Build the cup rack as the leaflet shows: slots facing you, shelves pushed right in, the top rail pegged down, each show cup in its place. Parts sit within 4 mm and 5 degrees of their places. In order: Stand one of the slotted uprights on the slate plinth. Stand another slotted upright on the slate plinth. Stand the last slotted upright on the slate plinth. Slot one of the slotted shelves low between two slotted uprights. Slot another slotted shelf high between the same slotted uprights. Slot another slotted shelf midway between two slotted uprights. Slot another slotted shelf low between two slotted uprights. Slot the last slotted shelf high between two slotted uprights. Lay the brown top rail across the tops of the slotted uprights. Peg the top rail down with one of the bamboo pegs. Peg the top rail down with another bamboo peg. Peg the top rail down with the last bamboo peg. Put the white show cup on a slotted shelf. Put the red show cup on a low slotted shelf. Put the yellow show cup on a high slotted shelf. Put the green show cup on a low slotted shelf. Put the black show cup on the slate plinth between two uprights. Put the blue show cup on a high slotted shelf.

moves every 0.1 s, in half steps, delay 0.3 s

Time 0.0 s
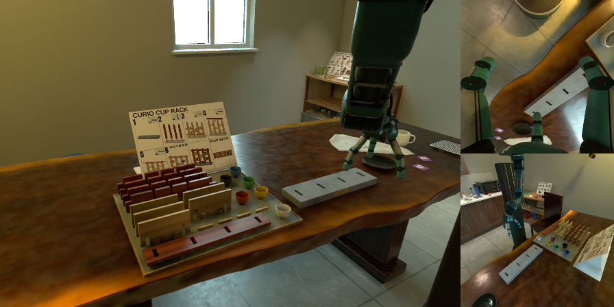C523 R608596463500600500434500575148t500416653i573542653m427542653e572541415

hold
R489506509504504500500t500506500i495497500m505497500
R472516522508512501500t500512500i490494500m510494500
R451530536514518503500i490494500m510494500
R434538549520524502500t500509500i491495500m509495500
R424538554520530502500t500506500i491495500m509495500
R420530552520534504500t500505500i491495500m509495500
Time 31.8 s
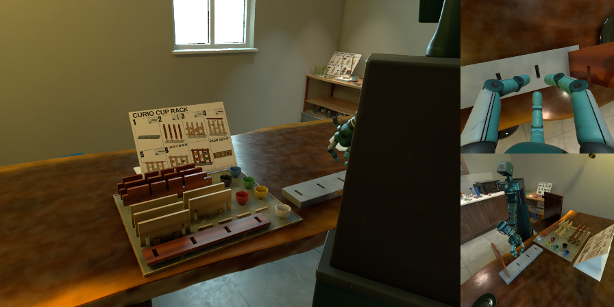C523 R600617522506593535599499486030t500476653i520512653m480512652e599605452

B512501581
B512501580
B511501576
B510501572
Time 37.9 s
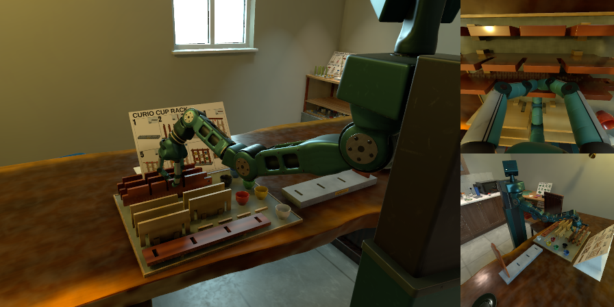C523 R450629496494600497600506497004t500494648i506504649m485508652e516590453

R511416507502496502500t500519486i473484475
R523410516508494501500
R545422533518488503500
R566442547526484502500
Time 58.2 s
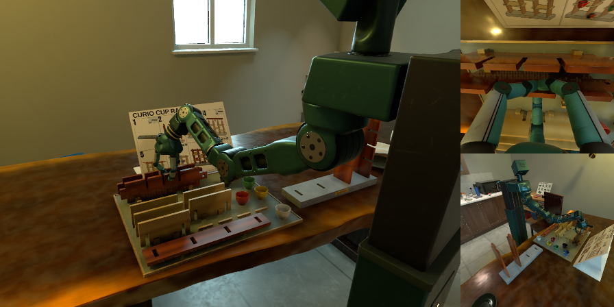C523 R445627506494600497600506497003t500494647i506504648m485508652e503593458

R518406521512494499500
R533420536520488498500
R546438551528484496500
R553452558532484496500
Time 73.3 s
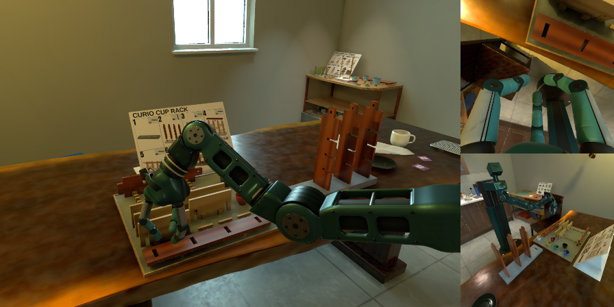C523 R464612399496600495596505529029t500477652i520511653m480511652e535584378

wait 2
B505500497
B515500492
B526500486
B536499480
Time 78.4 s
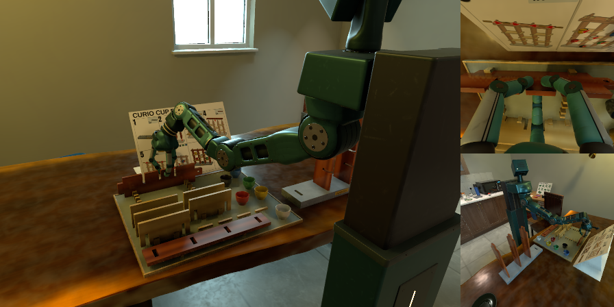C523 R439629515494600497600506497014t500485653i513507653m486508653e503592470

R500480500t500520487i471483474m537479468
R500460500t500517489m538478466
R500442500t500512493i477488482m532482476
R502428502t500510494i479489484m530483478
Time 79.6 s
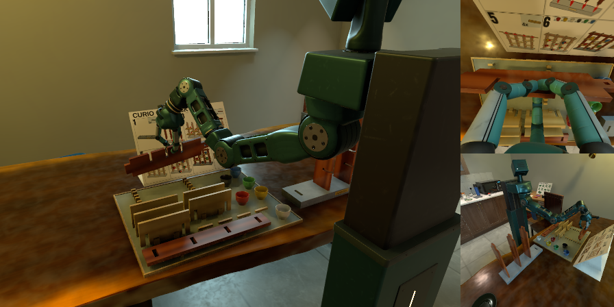C523 R449606519496597522600503505003t500494647i506504649m485508652e503593470

R572486523535488491500
R574486525535488489500
R574484527533488487500
R576484528533488485500
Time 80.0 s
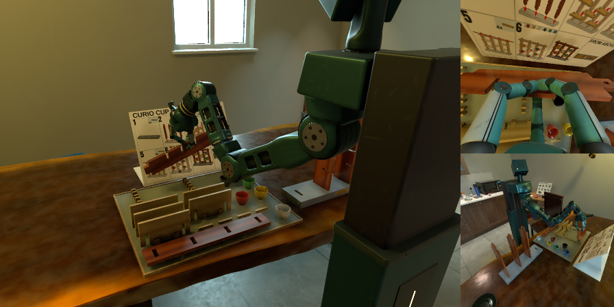C523 R463603524498588547599496512003t500494647i506503649m485509652e509603467

R576482530533488483500
R577482532531488484500
R575482534529486482500
R573482535529486482500
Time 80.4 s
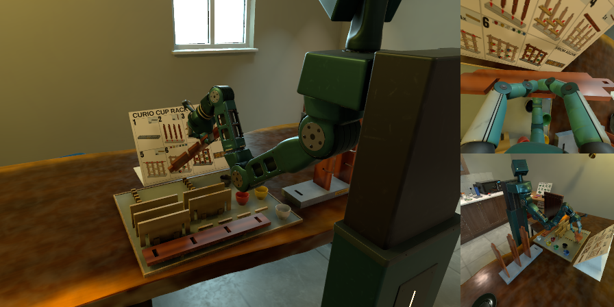C523 R480599531500573568597482519003t500494647i506503649m485509652e517610466

R569480535531486480500
R567478535531486480500
R565480537529484480500
R561480538526484478500
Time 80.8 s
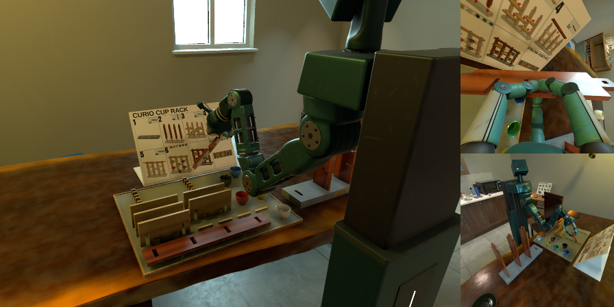C523 R495595539501556583591465523003t500494647i506503649m485509652e526614467

R555480536526484478500
R549482536524482478500
R545484537524482478500
R541486537524480478500
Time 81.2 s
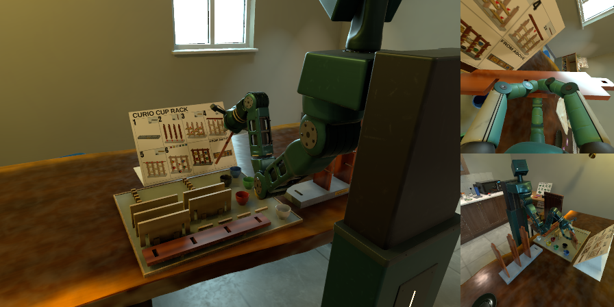C523 R508590547498539592581446525003t500494647i506503649m485509652e535616468

R533490536523478480500
R527492536523476480500
R519494535523474482500
R513498533521474482500
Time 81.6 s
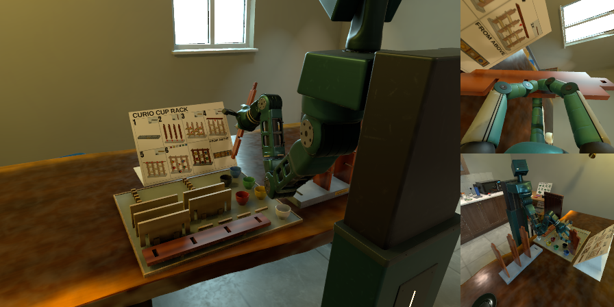C523 R517587555488523597567430525003t500494647i506503649m485509652e543617469

R504500532521472486500
R496502532519470489500
R494504527517472491500
R494504521516476493500
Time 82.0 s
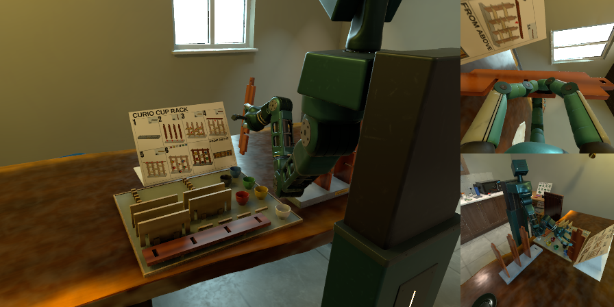C523 R519586563471510595552419525003t500494647i506503649m485509652e549617470

R493504515510482495500
R495502510506488498500
hold
hold
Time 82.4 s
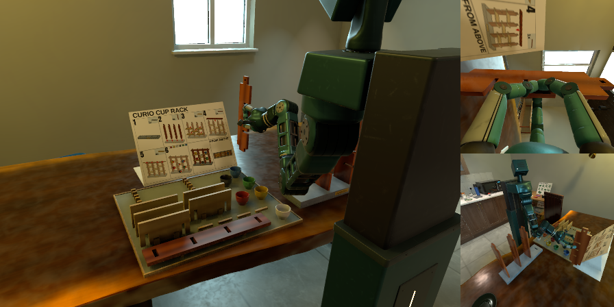C523 R517587568455503589543413525003t500494647i506503649m485509652e552615472

R500498498502500500500
hold
hold
hold
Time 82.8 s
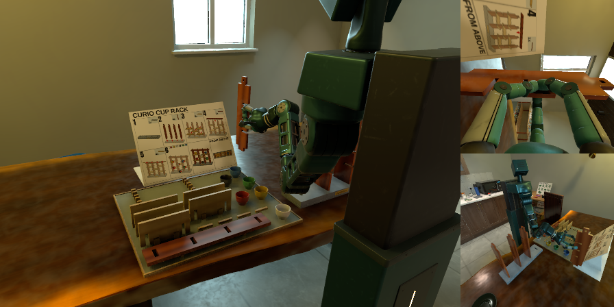C523 R517588568452502588542413525003t500494647i506503649m485509652e553615473

B494500500
B485500499
B474500498
B463500497
B453500497
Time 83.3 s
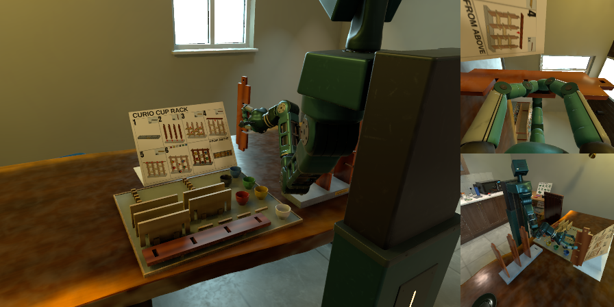C523 R517588567452502588542413525003t500494647i506503649m485509652e554615470

B446500496
B440500495
B435500495
B432500495
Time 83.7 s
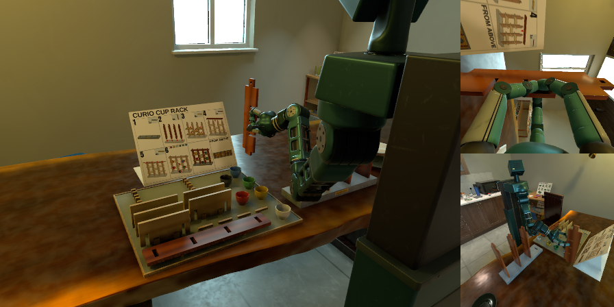C523 R527588553453502588542413524003t500494647i506503649m485509652e564615454

R502496498 B432500494
B433501494
B437501494
B442500496
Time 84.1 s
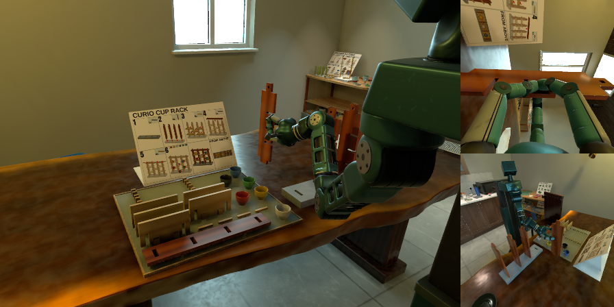C523 R543588528454502589543413523003t500494647i506503649m485509652e579615429

B448500498
B456500497
B466500497
B476500498
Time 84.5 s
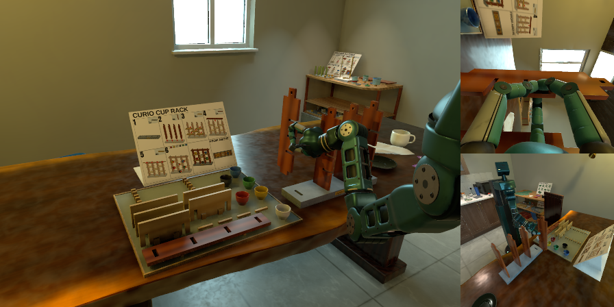C523 R558587505456501590543413523003t500494647i506503649m485509652e591615406

B487500499
hold
hold
hold
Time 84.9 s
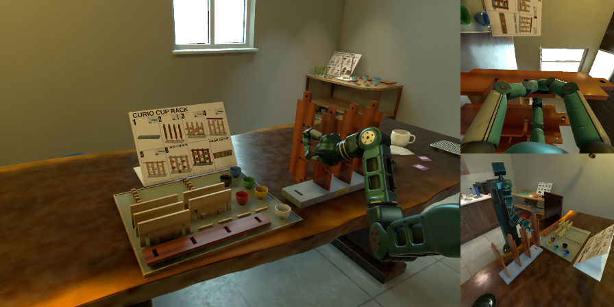C523 R566587493456501590543413522003t500494647i506503649m485509652e597615396

hold
hold
hold
hold
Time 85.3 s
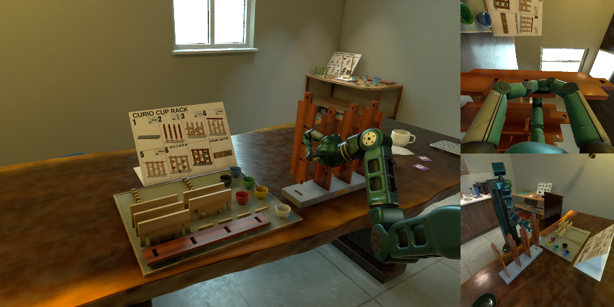C523 R565588494456502590543413523003t500494647i506503649m485509652e597615396

hold
R503506492
R507516483
R505524486
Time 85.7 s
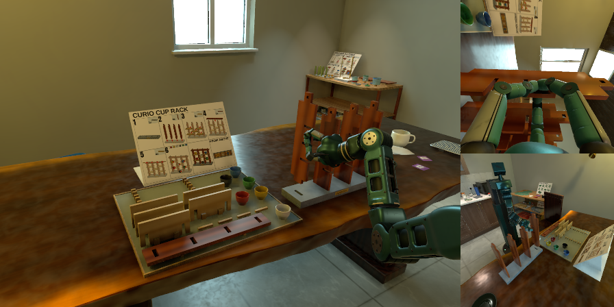C523 R565588494456502590543413522003t500494647i506503649m485509652e597615396

R502526496
R500518500
R500506500
hold
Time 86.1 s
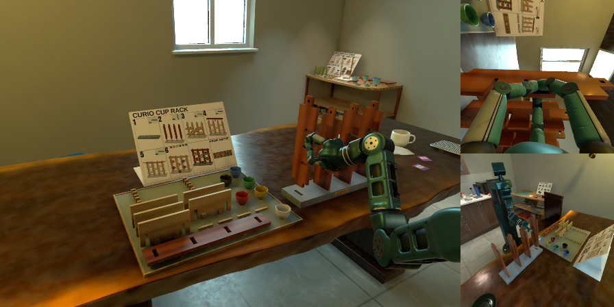C523 R566591491456501590543413522003t500494647i506503649m485509652e597618393

hold
hold
hold
hold
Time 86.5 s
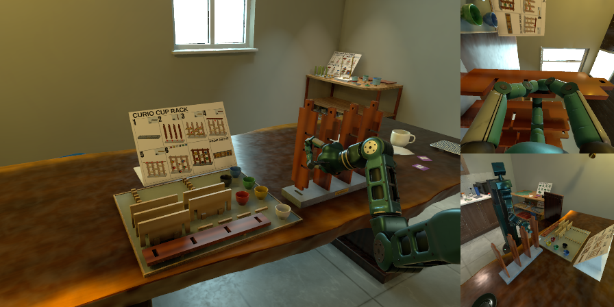C523 R566593491456502590543413522003t500494647i506503649m485509652e597619392

hold
hold
R498512500500502498500
R498524500502504498500
R498520500
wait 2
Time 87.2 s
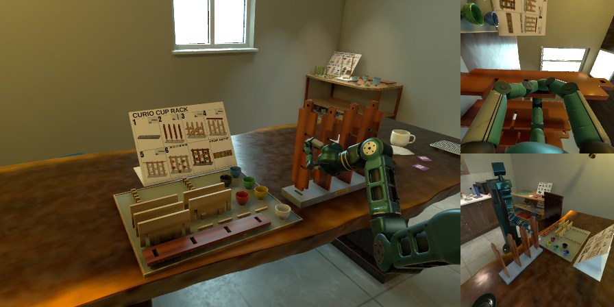C523 R566596492458502591543412522003t500494647i506503649m485509652e597620391

hold
hold
hold
hold
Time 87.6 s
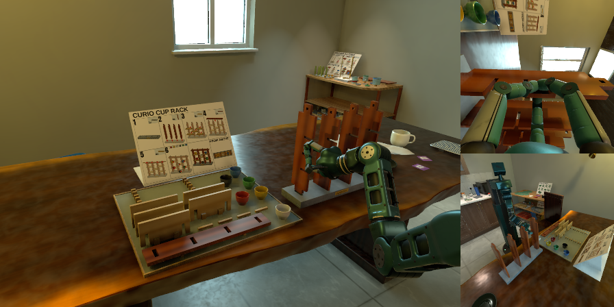C523 R566597492458501591543412521003t500494647i506503649m485509652e597620391

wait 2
R500502498
R500506498500502500500
R500508498
R500508498
R500508498
R500510500
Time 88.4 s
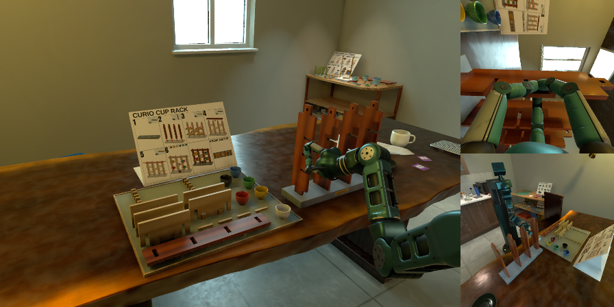C523 R566598492459502591543412521003t500494647i506503649m485509652e596621390

R500510500
R500508500
R500508500
R500508498
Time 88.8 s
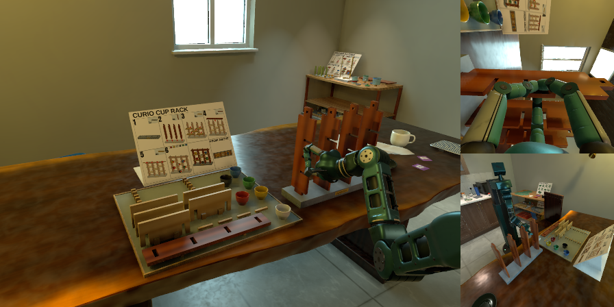C523 R566600492459502591543412521003t500494647i506503649m485509652e596622389

R500508498
R500508500
R500506500
hold
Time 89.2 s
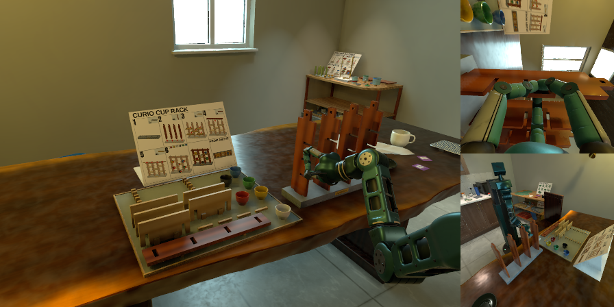C523 R566602491459502591543412521003t500494647i506503649m485509652e596622388

hold
Rt500514490i476486478m534480473
Rt500500498i491495492m518490487
Rt500483504i511507502m498501498
Rt500477506i519511504m490506500
Rt500476506i522513505m488507501
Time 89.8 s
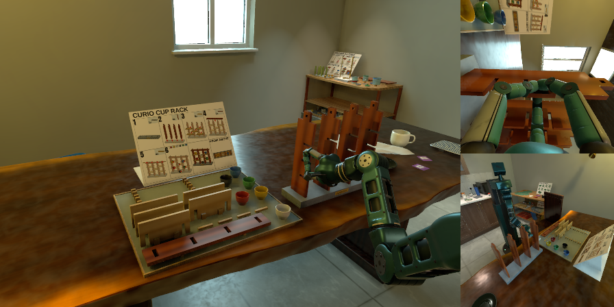C523 R566603491459502591543412521003t500494647i506503649m485509652e596623387

Rt500487503
Rt500497501i506503501m496502501
R500502500t500501500i499500500
R507500489i498499500
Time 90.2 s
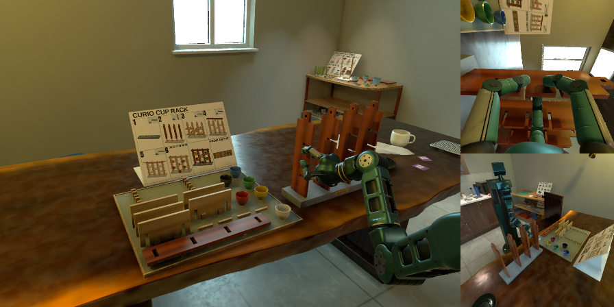C523 R566603491459501591543412521039t500471653i524514652m476514652e596623387

R518496471
R525494454
R528492446t500501500
R522494446496502502500t500506500i495497500m505497500
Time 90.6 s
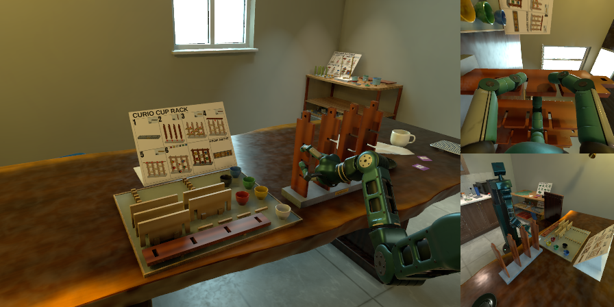C523 R567603490459502591543412521043t500470653i526515653m474515653e597624386

R510498451490504505500
R489504461483508507500t500506500i495497500m505497500
R464508473475514508500t500504498i495497498m505497498
R444514478471518510500t500511496i487493494m513492494
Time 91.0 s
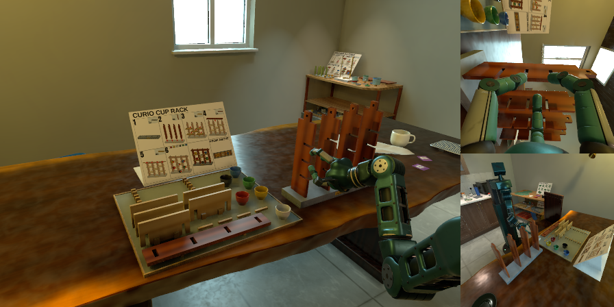C523 R572601479460503592544413522038t500473653i524514653m476514653e599628379

R432516479469518510500t500501500i499500500m501499500
R428518477469518510500
R426516475469520510500t500495502
R422518472469520510500
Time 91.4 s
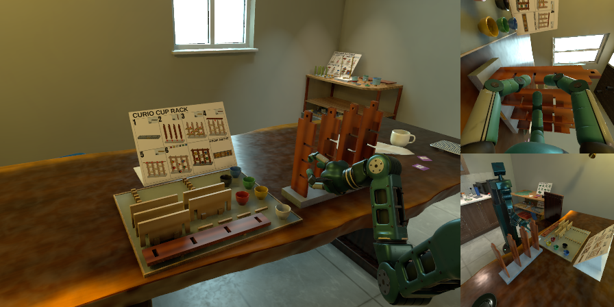C523 R564604472469518593553421533018t500482650i515508650m485508650e592628379

R417518468469518510500
R415518464469518510500
R415518460467520511500
R414516456469520510500
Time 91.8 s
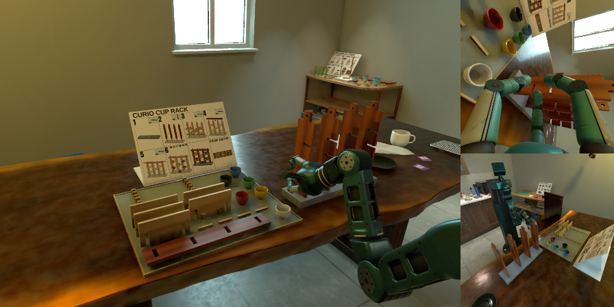C523 R548609467480538591564435541027t500478652i519511652m481511652e581625381

R416514452469520508500
R418512450469522508500
R418510448469522508500
R418508444468520506500
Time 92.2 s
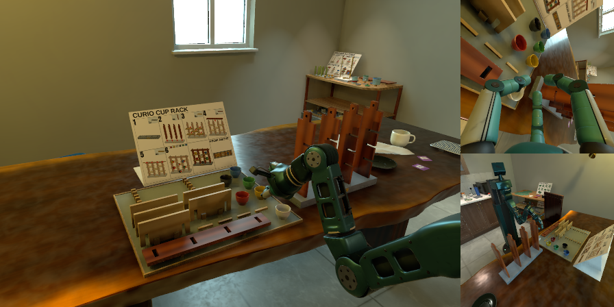C523 R529613458490557582574450544027t500478652i519511652m481511652e568621382

R421506440468520506500
R425502437468522504500
R429500437468522504500
R431498435468522504500
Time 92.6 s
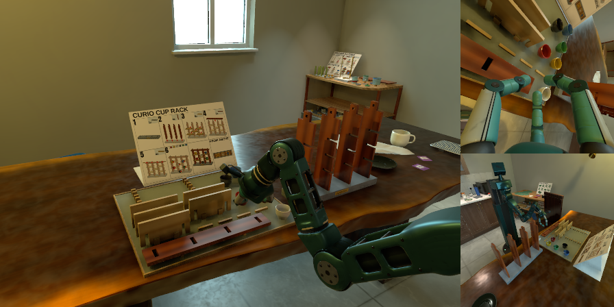C523 R512615446499574567583464541027t500478652i519511652m481511652e555615381

R433498433468522504500
R435494431468522502500
R436492429468522502500
R438490426470520500500
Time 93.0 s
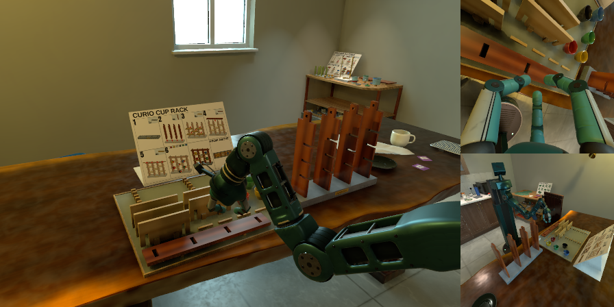C523 R497616431506588548591475534027t500478652i519511652m481511652e543607379

R442490428470520500500
R451490437474518502500
R464494453480512502500
R478496470488508501500
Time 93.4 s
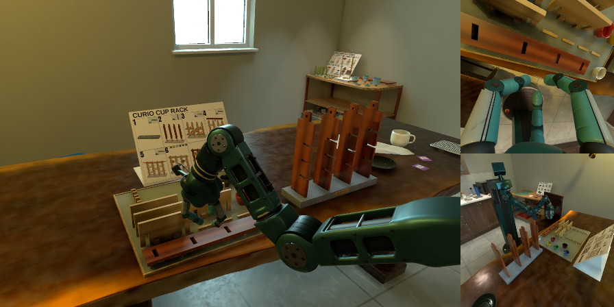C523 R483615415512596525595482524027t500478652i519511652m481511652e534598377

hold
hold
hold
hold
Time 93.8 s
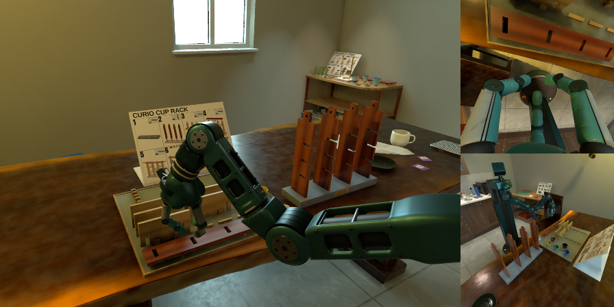C523 R476613406513598511597485517027t500478652i519511652m481511652e531594375

B501500499
B508500494
R500500500 B522500484
B537499472
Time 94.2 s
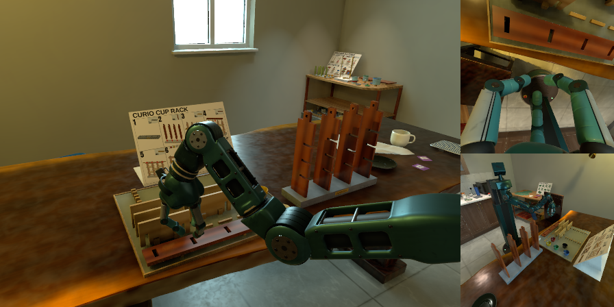C523 R476613406513599511597485517027t500478652i519511652m481511652e531594376

B549498463
R499506512 B556498458
R502502506 B557498459
B553498461
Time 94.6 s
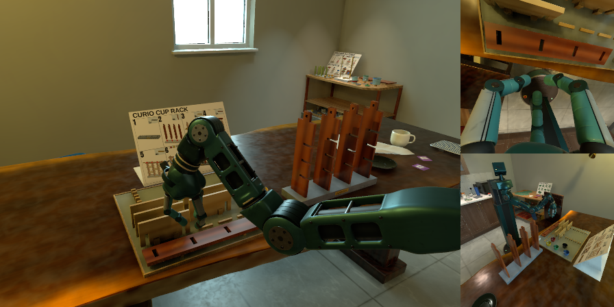C523 R477613423514598511598485511027t500478652i519511652m481511652e529595394

B545499467
B532499477
R500498494 B516500488
R499496490
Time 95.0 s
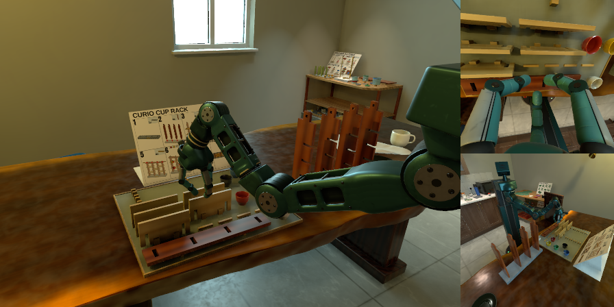C523 R482614460515599509599485499027t500478652i519511652m481511652e530595423

hold
hold
hold
hold
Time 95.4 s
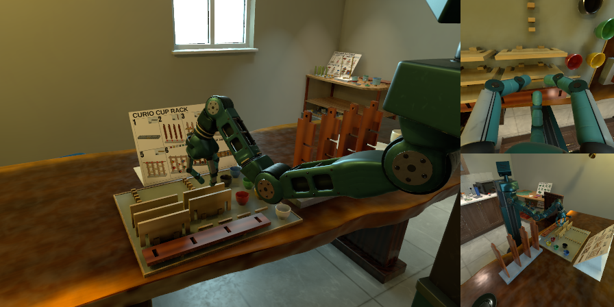C523 R483614469515599508599485496027t500478652i519511652m481511652e530595428

R500500502
hold
hold
hold
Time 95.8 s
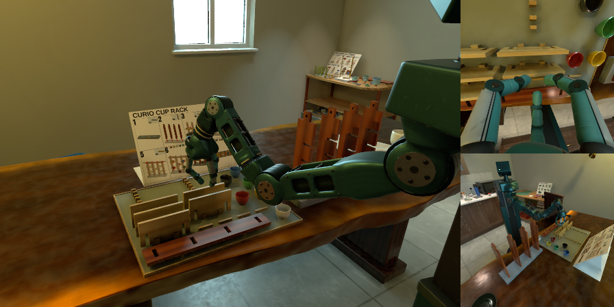C523 R483614469515599508599485496027t500478652i519511652m481511652e530595428

hold
hold
hold
hold
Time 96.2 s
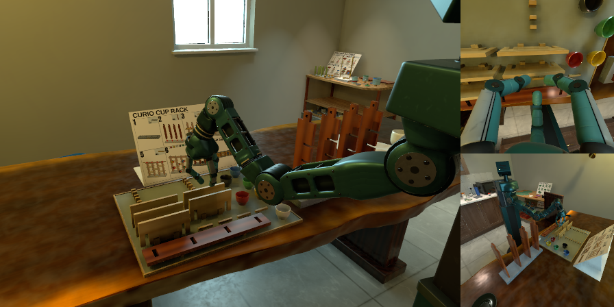C523 R483613469515599508599485496027t500478652i519511652m481511652e530595428

hold
R500504500
R502520502
R502536502
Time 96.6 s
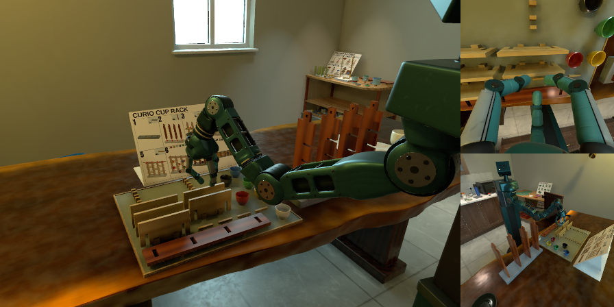C523 R483613469515598508599485496027t500478652i519511652m481511652e530595428

R504548504
R504552504
R502544502
R502534500
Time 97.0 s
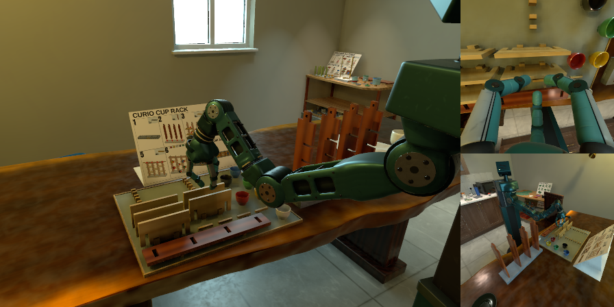C523 R484619469515599508599485496027t500478652i519511652m481511652e532598427

R500530500
R500528500
R500516500
hold
